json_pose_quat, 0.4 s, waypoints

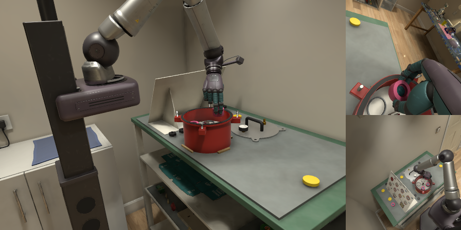R 438 -133 173, 1 0 -100, -65 -76 0, 37, tips 15 19 124, 24 71 126, 6 71 125, -11 43 56, -22 42 51. Base. Camera -138 -818 471, 45 83 -33, 86 -50 -8
{"arm": {"position": [0.438, -0.133, 0.173], "rotation": [0.001, 0.937, -0.349, 0.004], "gripper": 0.037, "thumb": [0.015, 0.019, 0.124], "index": [0.024, 0.071, 0.126], "middle": [0.006, 0.071, 0.125], "ring": [-0.011, 0.043, 0.056], "little": [-0.022, 0.042, 0.051]}, "base": [0.000, 0.000, 0.000]}

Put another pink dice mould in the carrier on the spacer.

{"arm": {"position": [0.447, -0.092, 0.143], "rotation": [0.003, 0.907, -0.421, -0.001], "gripper": 0.022, "thumb": [0.016, 0.031, 0.123], "index": [0.023, 0.065, 0.125], "middle": [0.006, 0.065, 0.124], "ring": [-0.010, 0.042, 0.056]}}
